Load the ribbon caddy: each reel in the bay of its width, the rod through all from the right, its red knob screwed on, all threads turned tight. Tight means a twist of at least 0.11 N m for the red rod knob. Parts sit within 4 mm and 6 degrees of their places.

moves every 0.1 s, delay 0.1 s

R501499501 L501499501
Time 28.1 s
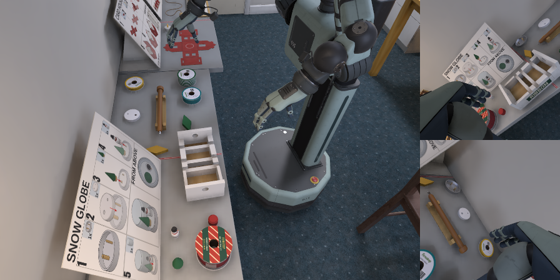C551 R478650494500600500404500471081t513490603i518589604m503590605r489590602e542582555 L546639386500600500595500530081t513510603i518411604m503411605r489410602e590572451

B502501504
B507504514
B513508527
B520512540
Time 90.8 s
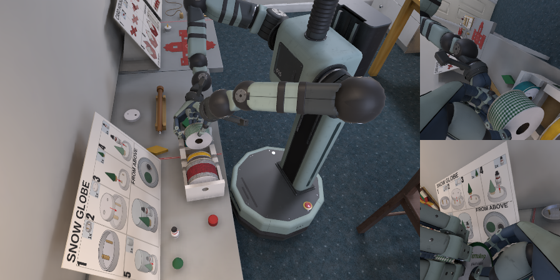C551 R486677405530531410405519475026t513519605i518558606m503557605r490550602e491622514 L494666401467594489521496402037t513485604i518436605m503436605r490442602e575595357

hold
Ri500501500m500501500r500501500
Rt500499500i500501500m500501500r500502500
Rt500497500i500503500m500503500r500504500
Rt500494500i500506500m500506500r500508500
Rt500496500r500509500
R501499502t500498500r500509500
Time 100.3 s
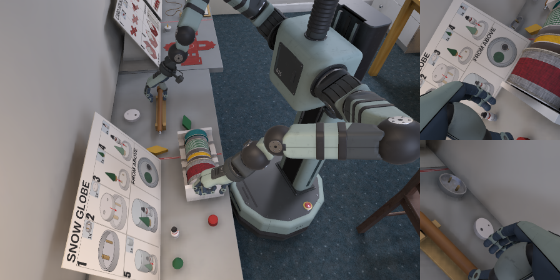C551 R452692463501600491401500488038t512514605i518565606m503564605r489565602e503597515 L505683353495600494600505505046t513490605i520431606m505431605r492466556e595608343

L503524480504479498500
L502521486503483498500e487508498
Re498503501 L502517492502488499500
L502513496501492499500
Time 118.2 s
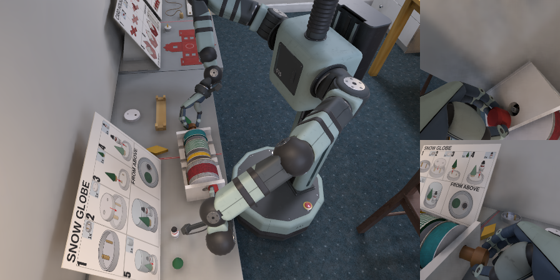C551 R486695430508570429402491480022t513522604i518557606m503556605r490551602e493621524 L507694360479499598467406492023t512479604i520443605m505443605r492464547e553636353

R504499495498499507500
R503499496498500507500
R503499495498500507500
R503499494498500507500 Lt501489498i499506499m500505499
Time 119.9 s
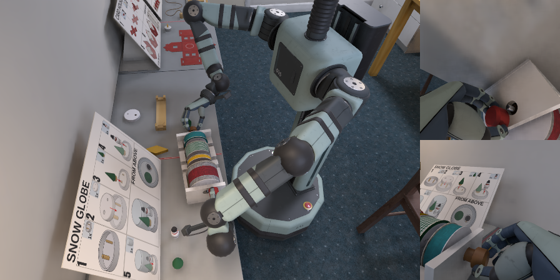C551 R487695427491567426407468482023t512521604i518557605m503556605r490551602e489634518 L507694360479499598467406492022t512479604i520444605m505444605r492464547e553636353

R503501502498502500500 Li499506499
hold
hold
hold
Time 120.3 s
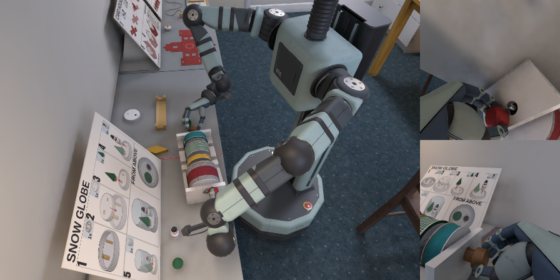C551 R488695427490566425406468485022t512522604i518557605m503556605r490551602e489638517 L507694360479499598467406492022t512478604i521444605m505444605r492464547e553636353

hold
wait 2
R502500502
hold
Lt502491498m500503499
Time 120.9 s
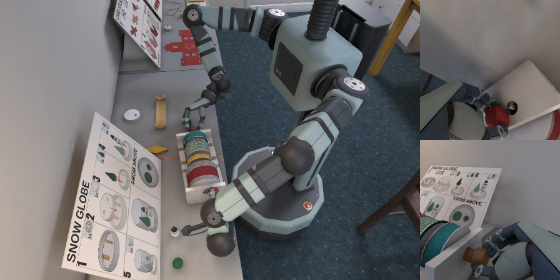C551 R488695427490566425406468485022t512522604i518557605m503556605r490551602e489638517 L507694360479499598467406492022t512478604i521444605m505444605r492464547e553636353

R502500502
hold
R503501502
R503502502499501500500
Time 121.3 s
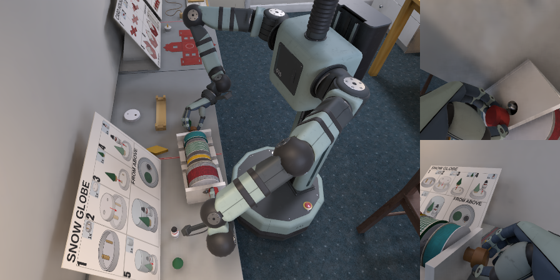C551 R488695427490566425406468485022t512522604i518557605m503556605r490551602e489638517 L507694360479499598467406492022t513479604i521443605m505444605r492464547e553636353

R503503502498501500500
hold
hold
hold
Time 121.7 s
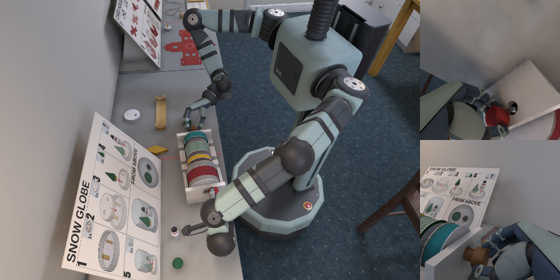C551 R488695427489564424406468487022t512522604i518557605m503556605r490551602e489641516 L507694360479499598467406492022t513479604i521443605m505444605r492464547e553636353

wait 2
R503502500
R503502498
R504502496
R504501494
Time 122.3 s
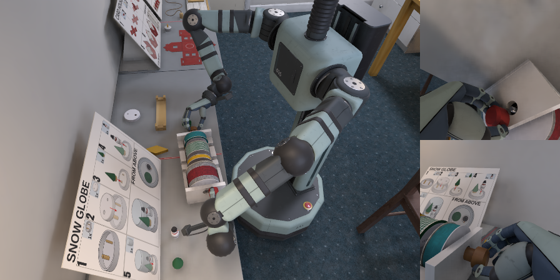C551 R488695427489564424406468487022t512522604i518557605m503556605r490551602e489641515 L507694360479499598467406492022t513479604i521443605m505444605r492464547e553636353

R504501493 Lt502490498i498508498m500504499
R504501494 Lt502491498i498507498m500503499
R503501495t502520493
R503501496
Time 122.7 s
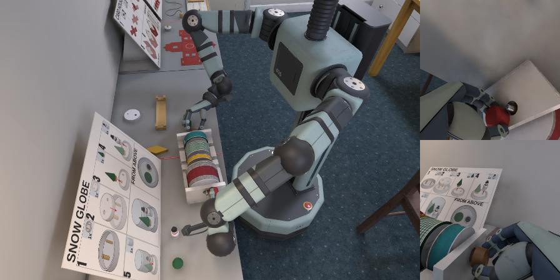C551 R489695425489564424406468487022t512522604i518557605m503556605r490551602e488641513 L507694360479499598467406492022t513479604i520444605m505445605r492464547e553636353

hold
R503501499
hold
hold
L502499498499500500500t501488497i499508498m500504499
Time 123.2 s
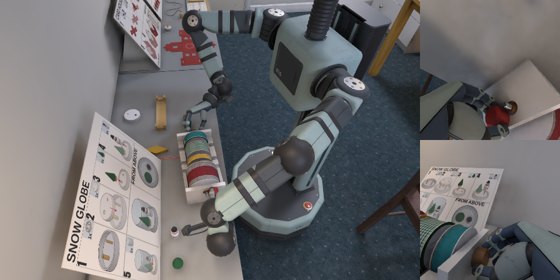C551 R489695423489564424406468487022t512522604i518557605m503556605r490551602e488641512 L507694360479499598467406492022t513479604i520444605m505445605r492464547e553636353

L502499494497501499500t501486497i499509498
L502499488495502499500t500491498i499507498m501502499
L500499484492503499500
L494499488489504498500
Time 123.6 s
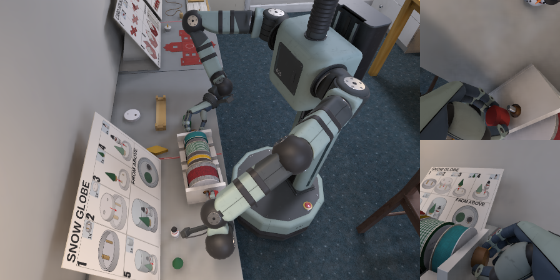C551 R489695423489564424406468487022t512522604i518557605m503556605r490551602e488641512 L507694356481505598466406498022t513479604i520444605m505444605r492464547e552635353

L487500496488504497500t501491498m500503499
L488500500490503498500
L493500501494502499500
L498499500497501500500
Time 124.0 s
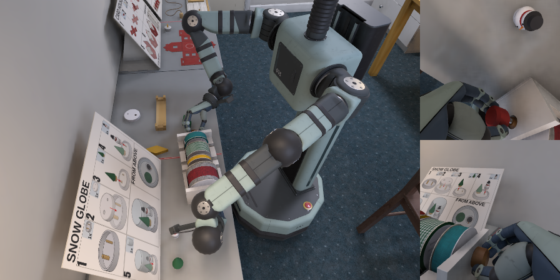C551 R489695423489564424406468486022t513522604i518557605m503556605r490551602e488641512 L503695353487520597463408514022t512479604i520444605m505444605r492464547e547635358

hold
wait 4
L502500501
hold
hold
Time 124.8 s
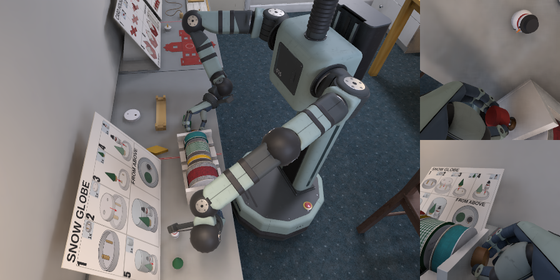C551 R489695423489564424406468486022t513522604i518557605m503556605r490551602e488641512 L502695353488522597463409516022t512479604i520444605m505444605r492464547e546634359

hold
L500499503
L500498504500501499500
L500498504
L500499504500500500500
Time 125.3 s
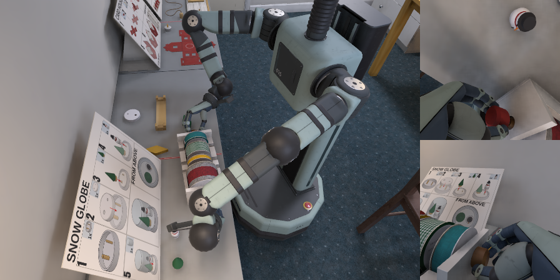C551 R489695423489564424406468486022t513522604i518557605m503556605r490551602e488641512 L502695354489522597462409516022t512479604i520444605m505444605r492464547e546634359

L501500504
L502500503
L501500503
L501501503
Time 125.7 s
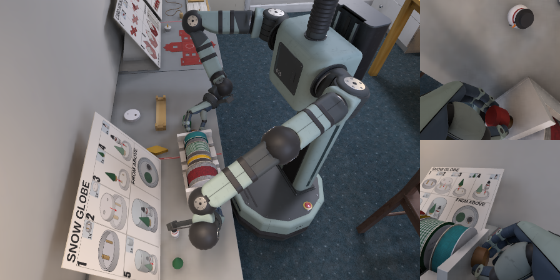C551 R489695423489564424406468486022t512522604i518557605m503556605r490551602e488641512 L502695355488522597462409516022t512479604i520444605m505444605r492464547e546634360

Lt502490498
L502501503501500500500t502488497i499507498m500504499
L502501502505498501500t502491498i499506498m500503499
L502502501510496502500
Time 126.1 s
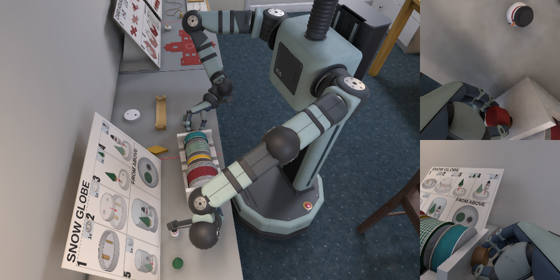C551 R489695423489564424406468486022t513522604i518557605m503556605r490551602e488641512 L502696355488520597462409514022t513479604i520444605m505445605r492464547e546634360

L502502501512495503500e508514489
L502501502511496503500
L502500503509497502500e509508492
L501500504506497501500
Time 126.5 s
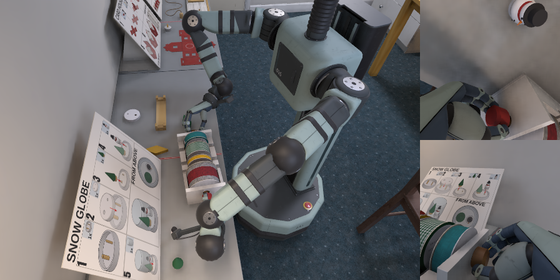C551 R489695423489564424406468487022t513522604i518557605m503556605r490551602e488641512 L502696356482504598465406497022t513479604i520444605m505445605r492464547e549639356

L501500504503498501500
Rt502519494m500495498 L500500504
L500499503
hold
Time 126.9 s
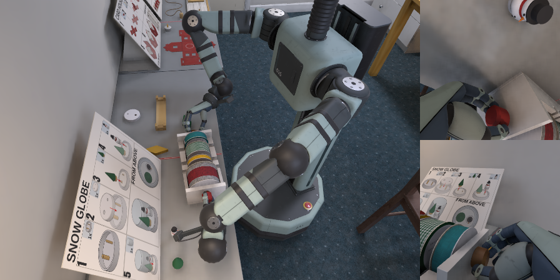C551 R489695423489564424406468486022t513522604i518557605m503556605r490551602e488641512 L502696357479499598466406492022t513479604i520444605m505445605r492464547e551640354

hold
R502501499501499496500 L501499502499500504500t500488497i499508498m500504499
R502501499502499492500e502475515 L501499502499500508500t500487497
R502501500502499490500t502518495m500496499e503475514 L501499502498500510500t501485496i499509498m500505499
R501501500502500490500 L501499502498500510500t501483495i499510497m500506498
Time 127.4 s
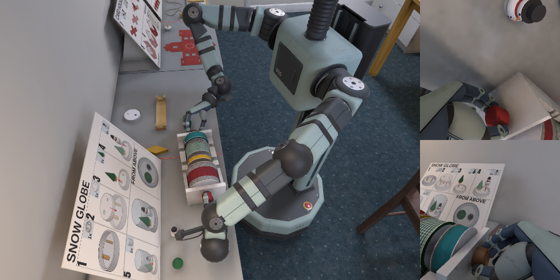C551 R489695423494566425404475486022t512522604i518557605m503556605r490551602e489635515 L502696357479499598473404493022t513478604i520444605m505445605r492464547e553639352

R501501500503500487500t502517495i500485495e503482503 L500499503498500513500t501481494i499511497m499507497
R500501500504499482500 L500499503497500518500
R499501500505499479500 L501499503496501521500m500507498
R498502500507500474500 L501499504495501526500m500506498
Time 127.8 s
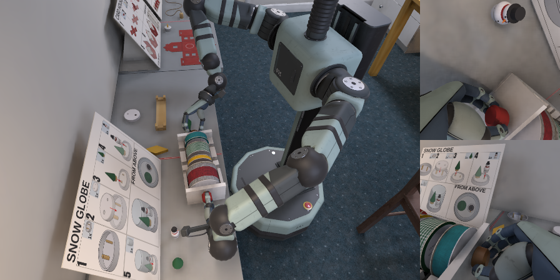C551 R489695423509568428401497485022t512522604i519557605m502556605r490551602e490627518 L502697357480499598495400497021t513478604i520444605m504445604r492464547e560638347

R498502500508500470500 L500499503494500531500
R499502500508500467500 L500498503493499534500
R499502500508500465500 L499498503493499536500
R499503500508500465500 L499497503493499536500
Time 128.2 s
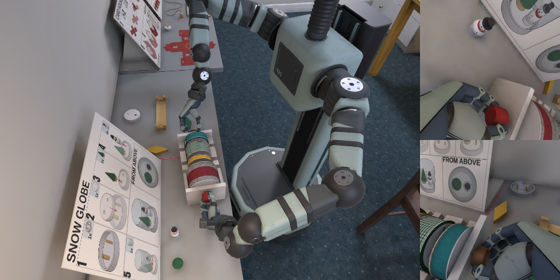C551 R488695423543563436413547488022t512522604i519557605m503555604r490551602e492620518 L502697357481499598546411508021t513478604i520444605m504445605r492464547e585647337

R499503500507500466500 L500497503493499535500
R499503500507500468500 L500498503494500533500
R500503500506499470500 L500498503495500531500
R501504500506499473500 L500498502495499528500
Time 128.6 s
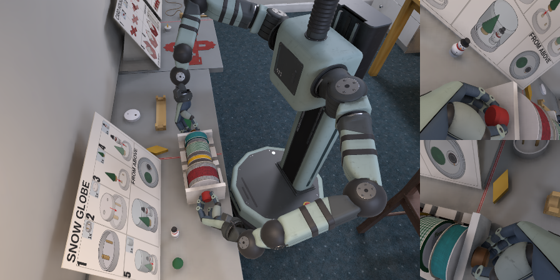C551 R488696423566546441439579494022t512521604i519556605m503555604r490551602e491622515 L502697357481500598578439515021t512477604i520444605m504445605r492464547e594652336

R501503501505500476500 L501498503496499524500
R502502501503500484500t504519495i498488497m501498500 L501498503497500516500
hold
R502500501 L501498502500500502500t503483495i498512497m501507498
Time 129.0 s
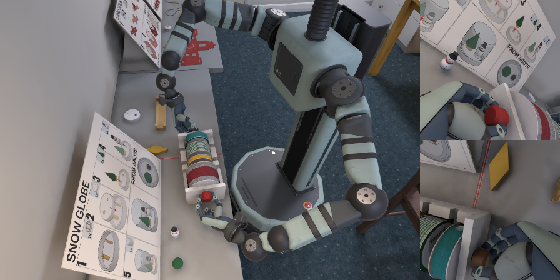C551 R488696423577529443464593499022t512520604i518555605m503555605r490551602e490627509 L502697357480500598592465519021t512477604i520443605m504445605r492464547e598657336

hold
hold
R501499501
hold
hold
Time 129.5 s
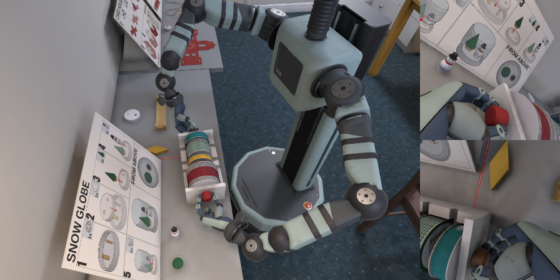C551 R488696423577528443465594499022t512521604i518556605m503555605r490551602e490627509 L502697357480500598592465518021t512477604i520444605m505444605r492464547e598657336

hold
Rt503518495m500497499 Lt504483495
Rt502509498i500494498m500499499 Lt502492499i499506499m500504499
R502501500501501500500t500499500i500500501m501500500 L500498502500500501500t499500500i500499500m500500501
Ri500501500m500501500r500501500 Lt500501500m500499500
R502500501499500501500 L500499503500500498500i500499500
R502498501497500509500t500501500i500501499m500502500r500502500 L501499502501500489500t501500500i500499500m500500499
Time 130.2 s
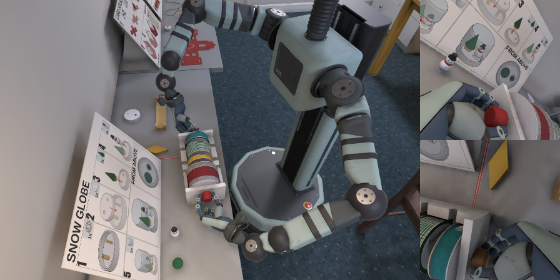C551 R488696423577529443465594500026t512518605i518557606m503556605r490551602e490627509 L502696357480500598592466518025t511479604i520442606m505442606r492464547e598657337

R501497502496500518500t500499500i500502500m500502500r500503500 L501499501503500480500t501501500i500498500m500499500
R501496502494500524500t500496500i500505500m500506500r500506500 L501499500504501473500t501505500i500495500m500494500r500500501
R502496502493499528500t500494500i499509500m500508500r500512500 L501500500505501469500t501509500i500493500m500491500r500501504
R502496502493499531500i499506500r500512500 L500500500505500465500t501506500m500492499r500502505
